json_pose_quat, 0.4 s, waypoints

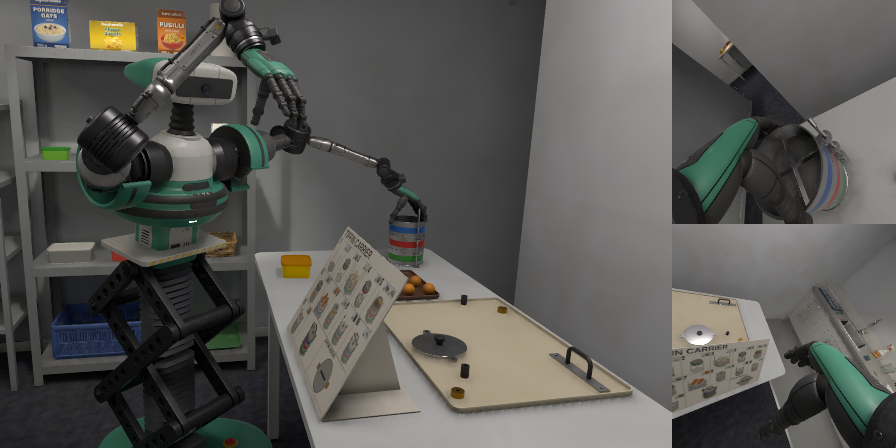R 495 -136 1275, 0 0 -100, 100 0 0, 96, tips 15 -12 123, 21 106 124, 4 106 125, -13 107 122, -28 104 102. L 316 805 904, 1 0 -100, -53 -85 0, 96, tips 17 26 117, 21 -115 119, 4 -115 120, -13 -112 119, -28 -108 100. Base. Camera 1206 -971 1312, -55 81 -21, 82 57 3
{"right": {"position": [0.495, -0.136, 1.275], "rotation": [0.000, -0.708, -0.707, 0.000], "gripper": 0.096, "thumb": [0.015, -0.012, 0.123], "index": [0.021, 0.106, 0.124], "middle": [0.004, 0.106, 0.125], "ring": [-0.013, 0.107, 0.122], "little": [-0.028, 0.104, 0.102]}, "left": {"position": [0.316, 0.805, 0.904], "rotation": [0.002, -0.962, 0.274, -0.002], "gripper": 0.096, "thumb": [0.017, 0.026, 0.117], "index": [0.021, -0.115, 0.119], "middle": [0.004, -0.115, 0.120], "ring": [-0.013, -0.112, 0.119], "little": [-0.028, -0.108, 0.100]}, "base": [0.000, 0.000, 0.000]}

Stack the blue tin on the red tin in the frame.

{"right": {"position": [0.494, -0.136, 1.275]}, "left": {"position": [0.316, 0.805, 0.905], "thumb": [0.018, 0.030, 0.113], "index": [0.021, -0.120, 0.115], "middle": [0.004, -0.120, 0.117], "ring": [-0.013, -0.118, 0.115], "little": [-0.029, -0.114, 0.095]}}
